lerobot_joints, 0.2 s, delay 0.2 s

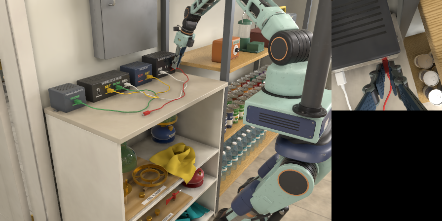R joints 29 54 1 65 12 44 -35, 686 -301 906, 34 0 -94, -1 -100 0, 11. Torso joints 348. Base. Camera -238 1017 1315, 55 -74 -39, -80 -60 0
{"j1.pos": 28.6, "j2.pos": 54.0, "j3.pos": 0.7, "j4.pos": 64.7, "j5.pos": 12.3, "j6.pos": 44.0, "j7.pos": -35.4, "grip.pos": 8, "t1.pos": 348.1, "forward.pos": 0.0, "left.pos": 0.0, "turn_left.pos": 0.0}

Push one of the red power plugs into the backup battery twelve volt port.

{"j1.pos": 28.6, "j2.pos": 53.8, "j3.pos": 0.8, "j4.pos": 64.9, "j5.pos": 12.4, "j6.pos": 43.9, "j7.pos": -35.4, "grip.pos": 25, "t1.pos": 348.3, "forward.pos": -0.2, "left.pos": 0.0, "turn_left.pos": 0.0}
